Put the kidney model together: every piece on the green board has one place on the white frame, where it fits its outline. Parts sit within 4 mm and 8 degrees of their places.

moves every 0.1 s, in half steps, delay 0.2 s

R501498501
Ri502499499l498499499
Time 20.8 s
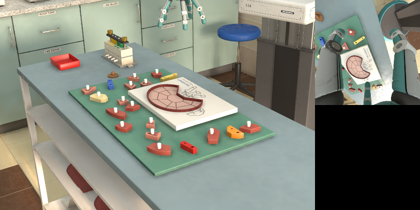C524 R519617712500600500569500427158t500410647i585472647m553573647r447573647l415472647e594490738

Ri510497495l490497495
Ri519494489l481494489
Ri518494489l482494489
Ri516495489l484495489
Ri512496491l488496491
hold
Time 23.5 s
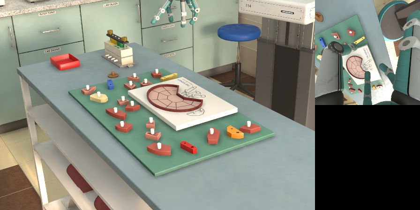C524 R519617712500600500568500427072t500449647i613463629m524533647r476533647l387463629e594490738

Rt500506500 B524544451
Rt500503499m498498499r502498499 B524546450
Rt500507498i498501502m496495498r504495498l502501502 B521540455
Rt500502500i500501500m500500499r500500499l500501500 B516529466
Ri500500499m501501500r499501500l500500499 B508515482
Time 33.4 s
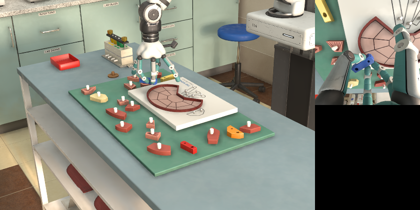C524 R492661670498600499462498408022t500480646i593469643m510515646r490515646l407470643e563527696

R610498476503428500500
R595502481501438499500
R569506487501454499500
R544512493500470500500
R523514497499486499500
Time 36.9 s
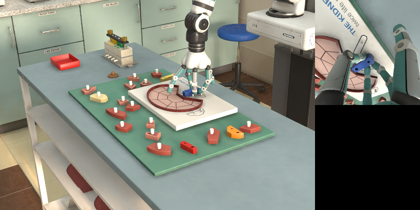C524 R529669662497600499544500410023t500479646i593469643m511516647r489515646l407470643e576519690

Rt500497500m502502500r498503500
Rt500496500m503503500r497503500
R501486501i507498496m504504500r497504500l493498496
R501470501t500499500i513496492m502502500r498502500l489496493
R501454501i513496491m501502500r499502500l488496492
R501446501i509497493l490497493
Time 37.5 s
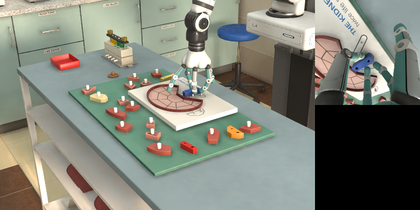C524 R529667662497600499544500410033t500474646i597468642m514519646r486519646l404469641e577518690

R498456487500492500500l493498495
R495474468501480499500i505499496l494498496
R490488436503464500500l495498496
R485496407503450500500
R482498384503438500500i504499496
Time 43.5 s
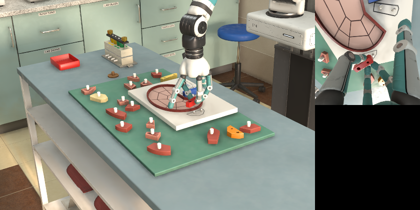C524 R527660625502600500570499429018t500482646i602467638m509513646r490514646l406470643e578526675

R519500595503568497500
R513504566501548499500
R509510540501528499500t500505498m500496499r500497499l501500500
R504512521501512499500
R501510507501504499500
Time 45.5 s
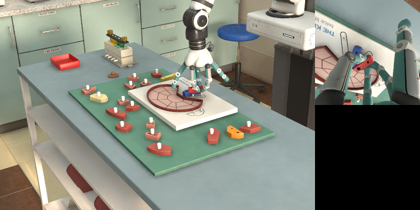C524 R533664654505600500504500400018t500482646i602467638m510513647r490514646l407470643e579518688

R500508503
R500506503
R500504503
R501502501
hold
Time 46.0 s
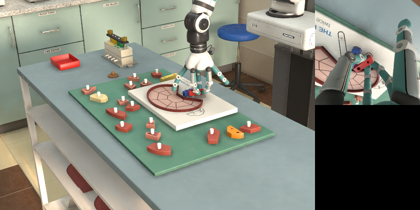C524 R533667654504600500504500400018t500482646i602467638m510513647r490514646l407470643e577520687

hold
hold
R500500503
hold
hold
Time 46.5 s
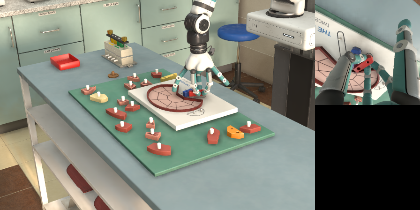C524 R533667654504600500504500400018t500482646i602467638m510513647r490514646l407470643e577520687

hold
Rt500503498m500498499r500498499
R501500501t500501500m499500500r500499500
Rt500499500m500501500r500501500
Rm501501500r499501500
R500498500t500499500r499501500
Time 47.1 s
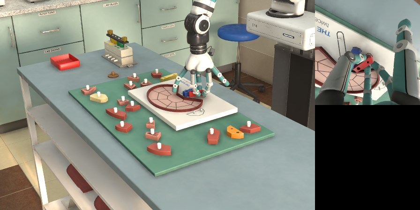C524 R533668654504600500504500400019t500481647i602467638m510514647r490514646l407470643e577520686

R501498499t500499500m502501500r499501500
Rt500495500m503504500r497504500l499500499
Rt500494499i505498496m504505500r497504500l490497494
Rr497504500l486495491
Rt500495500i505499496l486495491
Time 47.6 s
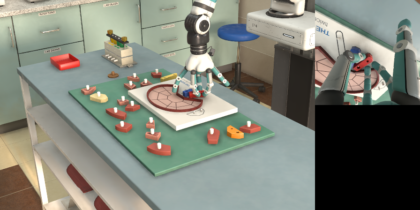C524 R533668653504600500504500400026t500478647i602467638m512516647r488517646l406470642e577520686

R500496503i504499496l490496492
R500486503t500496502i504499496l494498495
R499472504t500492502m502503500r498503500l497499497
R501458504t500489502i504499497m504506500r496506501l496499496
R503452500500498500500t500493500m505507500r495507500l497499497
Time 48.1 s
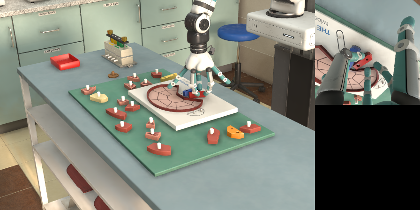C524 R533666653504600500504500400034t500474646i606466635m515520647r486520646l390464632e578520686

R506462489500488500500t500498500r496505500l497499497
R508478474500474500500i504499497
R515490453497454500500i504499496l497499497
R521496433496438501500i504499496
R528498418497424503500i503499497
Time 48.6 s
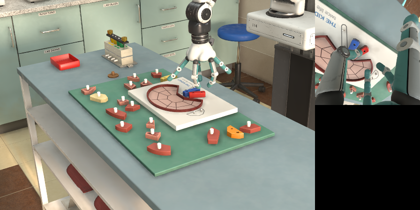C524 R535657649504600500518499402050t500466647i610465632m519527647r481527646l389464631e583515689

R530498409497416503500
R530498406497414500500
R530498406497412500500
R529498408496412501500
R530498409497414503500
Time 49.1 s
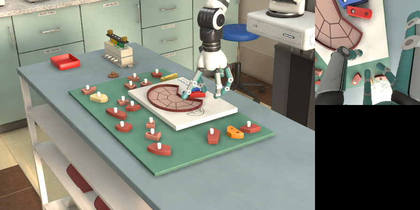C524 R542657625503600501581498442050t500466647i613464629m520527647r481527646l389464630e586519678

R530498409497414503500
R529500408497414503500
R526512416499420501500
R523524428499432501500
R518534448497450500500
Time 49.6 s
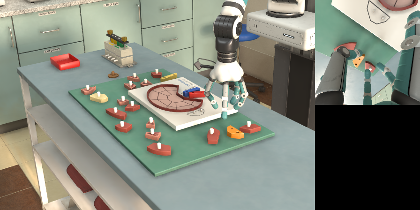C524 R550657598500600500598500521050t500466647i613464629m520527647r481527646l389464630e589526665

R511536469497468500500
R506532489
R501522499
R500510503500500500500
hold
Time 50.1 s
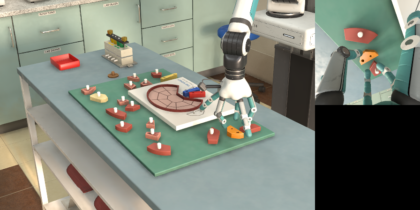C524 R553667588500600500585500552050t500466647i613464629m520527647r481527646l389464630e589536656

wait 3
R501504504
R501512504t500503500m499498500r501499500l499500499
R501518504t500506500m497496500r503496500
R500520503m497496500
R500518503t500506500m497496500r503496500
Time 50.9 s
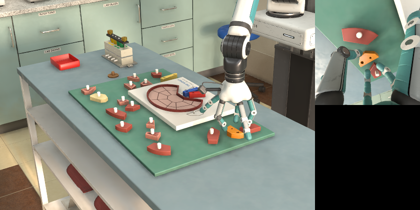C524 R553669588500600500585500552050t500467647i613464629m520527647r481527646l389464631e589537655

R500512503m497496500r503496500
R500506503t500503499i499500501m498498499r501498500
R501504501t500506497i495501504m497496498r502496498l501500500
Ri494502505r502497498l504501503
Ri494502505m498495498r502497498l505502504
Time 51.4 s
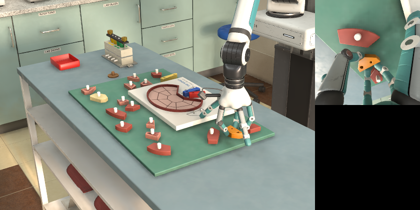C524 R553674588500600500585500552037t500474647i613464629m516522647r485521647l390464632e588540653

Rt500505498i494502505l503501503
R501498504i494502505
R501496504i494502504r501497499l500500499
R500484503i494502504
R500468503i493502504l503501502
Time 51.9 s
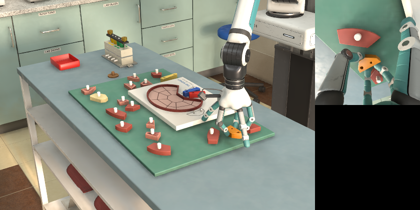C524 R553674588500600500585500552035t500475646i604466636m515521646r485521646l397467638e588540653

R500452503i493502504l506502504
R499444504500506500500
R496452507500520500500
R494466511500536500500
R490480516499556499500
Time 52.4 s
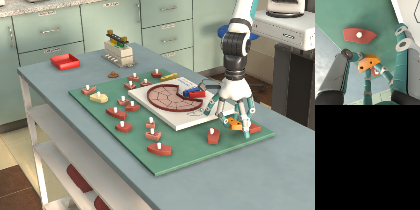C524 R553665588500600500586500551035t500475646i595469642m515521646r485521646l403468641e589535656

R487492518500570500500l502501501
R485498521500580500500
R485498521500584500500
R483498523500586500500
R483498523500586500500
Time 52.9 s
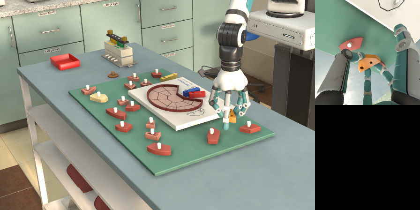C524 R550661592500600500600500497035t500475646i594470643m515521646r485521646l405469643e589532660

R483498523500586500500
R483498523500586500500
R486498523500586500500
R486496523500586500500
R483496523500586500500
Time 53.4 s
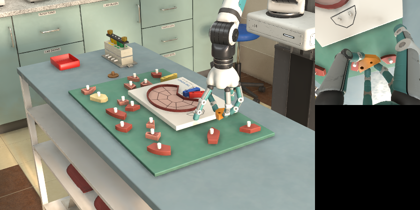C524 R545661598500600500566500425035t500475646i594470643m515521646r485521646l406470643e586530662

R483498523500586500500
R483498523500586500500
R483498523500586500500m499495498r500496499l501500500
R483498523500586500500
R485498521500586500500
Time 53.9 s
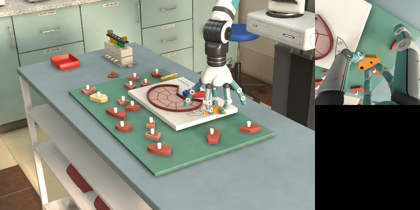C524 R541661603500600500489500401035t500475646i594470643m515521646r485521646l406470643e584529665

R486498523500586500500
R485498524500586500500
R483496523499586501500
R483496523499586501500
R483498523500586500500
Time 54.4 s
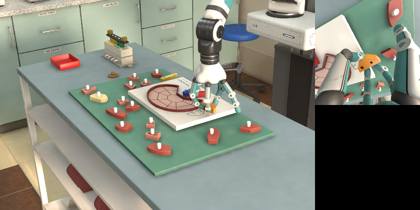C524 R536661609500600500420500440035t500475646i594470643m515521646r485521646l407470643e582528667

R485498521500586500500
R485498521500586500500
R485498524500586500500
R485498524500586500500
R485498521500582500500
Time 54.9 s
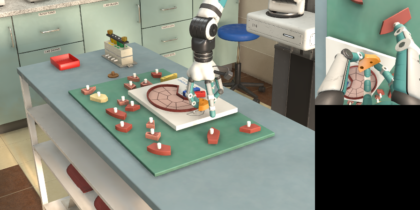C524 R531661614500600500402500519035t500475646i594470643m515521646r485521646l407470643e580528670

R486498520499572501500
R490500516499560501500
R493506510500540500500
R496512507500522500500
R499510504500510500500
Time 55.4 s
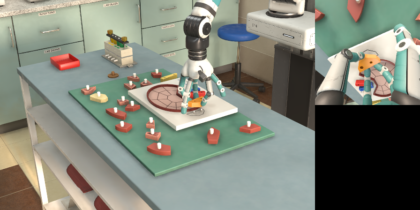C524 R527661619500600500438500579035t500475646i594470643m515521646r485521646l407470643e578527672

R501506504
hold
R500500503
hold
hold
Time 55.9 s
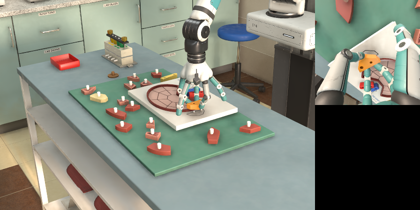C524 R527664620500600500447500585035t500475646i594470643m515521646r485521646l407470643e577529672

hold
R501502501
R501506501501500499500
R501508501
R500508503
R500508503
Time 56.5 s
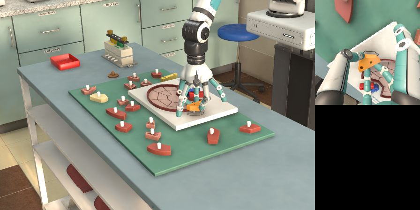C524 R527665620501600501447499585035t500475646i594470643m515521646r485521646l407470643e577529671

R500508503
R501506501
R503504503
R501504504m500495499
hold
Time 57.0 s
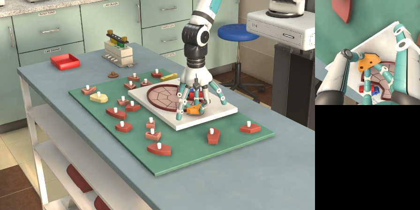C524 R527668620501600501447499585035t500475646i594470643m515521646r485521646l407470643e576531670

R500500503
R501500501
hold
hold
R500498503
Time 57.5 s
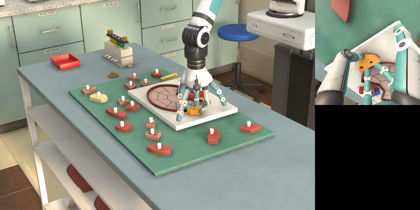C524 R527669620501600501447499585035t500475646i594470643m515521646r485520646l407470643e575532670

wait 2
Rt500503499m500498499r500498499
R500500503t500501500m500500501r500501500
Rt500499500m500501500
Rm501501500r499501501
R501500501t500499499r499501500
Rt500499500m502501500r498502501
R503500503t500495500i501500499m504504500r496505501l499500499
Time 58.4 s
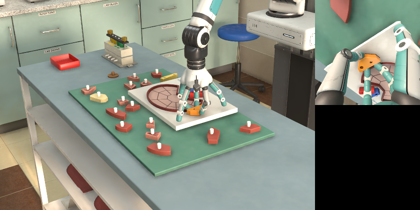C524 R527669620501600501447499585037t500473647i594470643m516522646r485521645l407470643e575532670

Ri510497494m504505500r495507501l490497494
Rt500496500i512496492m504505500r494508501l488496492
Ri512496492m503505501r494508502l489496493
Ri510497493m502504501r494508502l491497493
R500498503i507498494r494508503l493498495
R501484504i505498496r495508503l494498495
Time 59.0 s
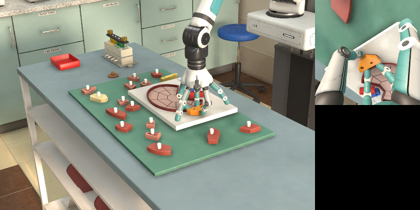C524 R527669619500600501447499585047t500468647i604466636m520526646r482524645l397466636e575532669

R500466506t500501500i503499497m500501500r497506502l495498496
R500438506t500505500m497496500r503496500
R499416510m495493500r507491499
R495408528499500501500t500505500m494492500r508489499
R489410554t500505500m497496500r504495500
